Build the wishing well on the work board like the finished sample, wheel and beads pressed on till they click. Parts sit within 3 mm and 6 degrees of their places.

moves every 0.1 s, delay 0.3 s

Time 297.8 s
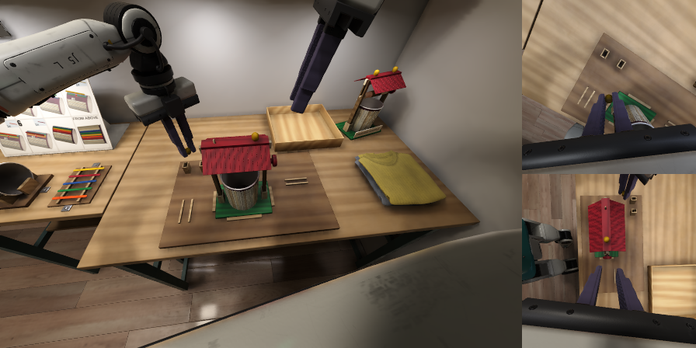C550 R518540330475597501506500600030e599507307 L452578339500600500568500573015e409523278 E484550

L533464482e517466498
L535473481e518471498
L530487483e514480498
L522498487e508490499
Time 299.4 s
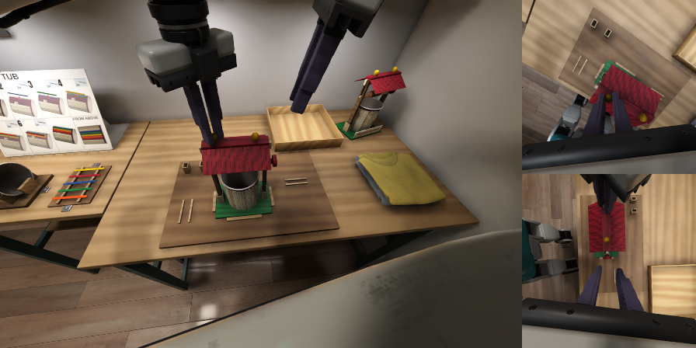C550 R518540330476597502506500600030e599507307 L476557325500600500568500573015e419504278 E484550

hold
L500501500500500501510
hold
hold
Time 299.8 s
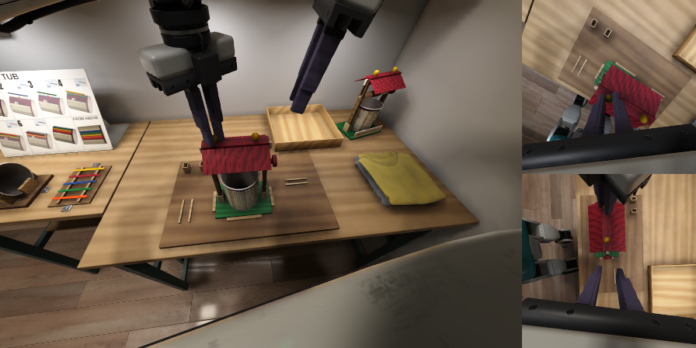C550 R518540330476597502506500600030e599507307 L476558325501600500568500573015e419504278 E484550

hold
hold
L500500500
L500494500
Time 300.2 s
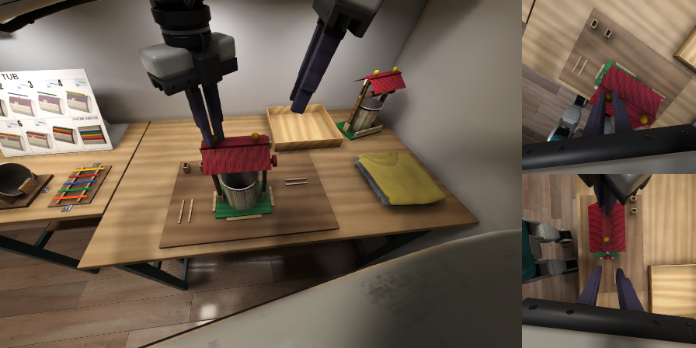C550 R518540330476597502506500600030e599507307 L476558325500600500568500573023e420504278 E484550

L499485500
L500484501500500500475
L500491501
L500498500
